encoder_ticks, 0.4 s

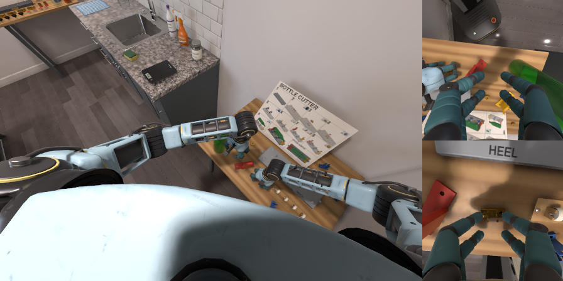R joints 42 46 -101 94 44 -52 -172, 314 -209 27, 0 0 -100, -50 -87 0, 31, tips 19 -24 131, 19 23 131, -19 23 131, -19 -24 131. L joints 41 6 -71 88 -140 96 130, 383 -40 199, 1 1 -100, 51 86 1, 26, tips 18 21 131, 19 -21 131, -19 -21 131, -19 20 131. Torso joints 944. Base. Camera 115 12 803, 43 10 -90, 22 -98 0
2526,2566,897,3115,2550,1455,93,31,19,-24,131,19,23,131,-19,23,131,-19,-24,131,2515,2122,1238,3047,456,3140,3524,26,18,21,131,19,-21,131,-19,-21,131,-19,20,131,944,0,0,2048

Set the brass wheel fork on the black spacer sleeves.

2525,2563,896,3110,2549,1459,94,22,19,-19,131,19,18,131,-19,18,131,-19,-19,131,2515,2122,1238,3047,456,3140,3524,26,18,21,132,19,-21,131,-19,-22,131,-19,21,131,944,0,0,2048
